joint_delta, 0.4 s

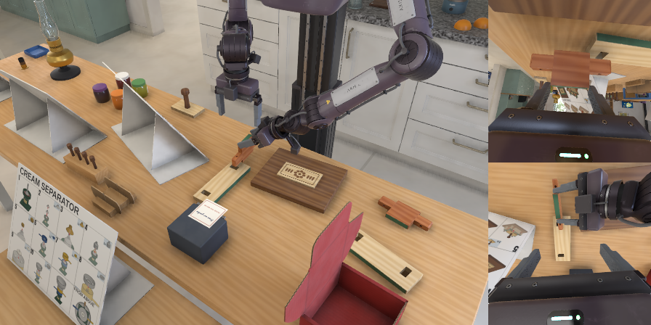R joints -3 2 -31 113 0 -110 31, 372 -47 1039, 0 0 -100, 0 100 0, 110. L joints 48 32 -117 90 1 6 39, 295 -68 899, -1 -82 -57, 100 -1 0, 69. Torso joints 946. Base. Camera 1160 473 1666, -64 -41 -65, -51 86 -4

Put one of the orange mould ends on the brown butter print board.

R499500500499500502500500 L514506490515504496508490 T501 B500500500
